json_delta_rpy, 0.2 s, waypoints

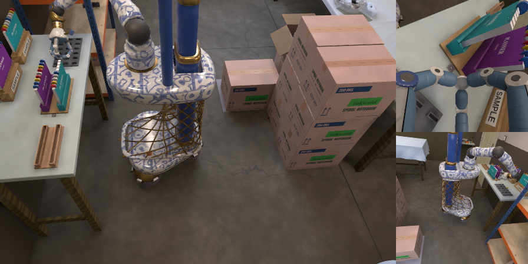R 471 -112 850, -1 82 -57, 86 30 41, 17, tips 0 -16 132, 13 9 133, -17 9 131. Base. Camera -21 1178 1915, -12 -58 -80, -99 12 6

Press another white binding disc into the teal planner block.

{"arm": {"position": {"x": -3.4, "y": 6.4, "z": 11.2}, "rotation": {"roll": 6.2, "pitch": 0.4, "yaw": 0.1}, "grip": 0.02, "thumb": {"thumb_x": 0.0, "thumb_y": 2.1, "thumb_z": -0.8}, "index": {"index_x": -1.9, "index_y": -0.8, "index_z": -1.0}, "middle": {"middle_x": 3.1, "middle_y": -0.9, "middle_z": -1.3}}}
